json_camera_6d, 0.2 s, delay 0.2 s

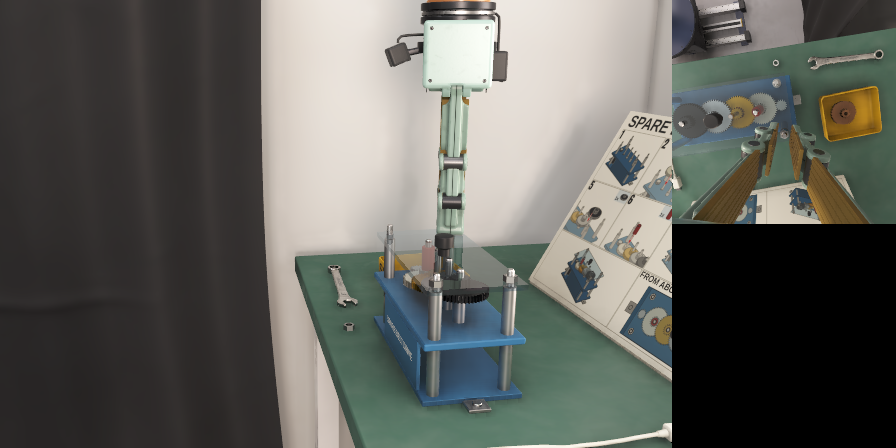R 149 -14 916, 0 97 25, 13 -25 96, 20. Base. Camera 370, 0 -97 -25
{"arm": {"position": [0.149, -0.014, 0.916], "rotation": [-0.992, -0.029, 0.126, 0.129, -0.248, 0.960], "gripper": 0.020}, "base": [0.000, 0.000, 0.000]}

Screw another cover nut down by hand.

{"arm": {"position": [0.148, -0.014, 0.916], "rotation": [-0.992, 0.036, -0.122, -0.127, -0.247, 0.961], "gripper": 0.000}, "base": [0.000, 0.000, 0.000]}
